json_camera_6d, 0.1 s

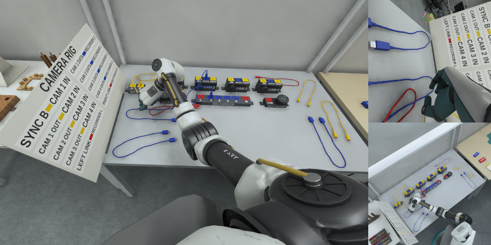R -173 -77 773, -32 29 90, -72 54 -43, 9, tips 18 29 107, 18 63 108, 6 44 74, -10 40 66, -21 39 59. Base. Head -29 50. Camera 1403, 3 -60 -80
{"arm": {"position": [-0.173, -0.077, 0.773], "rotation": [0.611, 0.791, -0.040, -0.724, 0.537, -0.434], "gripper": 0.009, "thumb": [0.018, 0.029, 0.107], "index": [0.018, 0.063, 0.108], "middle": [0.006, 0.044, 0.074], "ring": [-0.010, 0.040, 0.066], "little": [-0.021, 0.039, 0.059]}, "base": [0.000, 0.000, 0.000], "head": [-0.499, 0.867]}

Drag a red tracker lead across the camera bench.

{"arm": {"position": [-0.173, -0.077, 0.773], "rotation": [0.610, 0.792, -0.042, -0.725, 0.535, -0.433], "gripper": 0.007, "thumb": [0.018, 0.031, 0.107], "index": [0.018, 0.062, 0.108], "middle": [0.006, 0.043, 0.074], "ring": [-0.010, 0.040, 0.066], "little": [-0.021, 0.040, 0.060]}, "base": [0.000, 0.000, 0.000], "head": [-0.500, 0.867]}
